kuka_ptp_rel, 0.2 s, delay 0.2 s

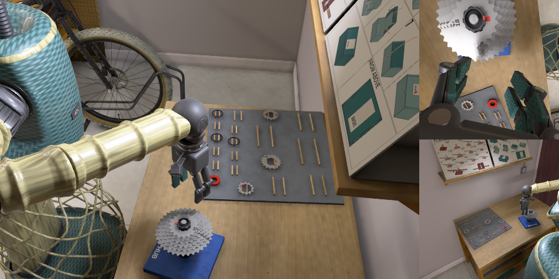R joints 134 54 51 121 111 77 -1, 613 -251 186, 0 -1 -100, -84 54 0, 68. Torso joints 611. Camera 766 -997 1044, -10 73 -67, 99 15 1

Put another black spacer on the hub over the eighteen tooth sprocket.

PTP_REL {A1 -2.01, A2 -4.98, A3 1.53, A4 -0.07, A5 -0.12, A6 -2.81, A7 0.44}
GRIP(65.2)
